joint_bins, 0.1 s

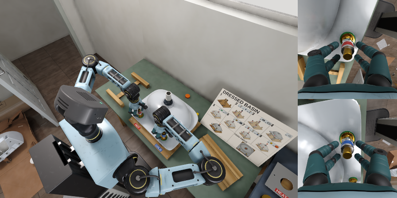R joints 82 40 -86 128 -95 93 94, 343 -90 159, 0 0 -100, -99 12 0, 39, tips 18 -28 131, 19 27 131, -19 26 131, -19 -26 131. L joints 104 48 -107 133 -88 79 -85, 337 131 159, 0 0 -100, -98 -22 0, 39, tips 19 28 131, 19 -28 131, -19 -26 131, -19 26 131. Torso joints 668. Base. Camera 86 -344 1013, 35 47 -81, 73 -68 -7

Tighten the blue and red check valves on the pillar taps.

129 130 127 131 129 128 87 87 128 128 128 128 128 128 128 128 128 128 128 128 129 126 128 129 129 127 174 89 128 128 128 128 128 128 128 128 128 128 128 128 128 128 128 128
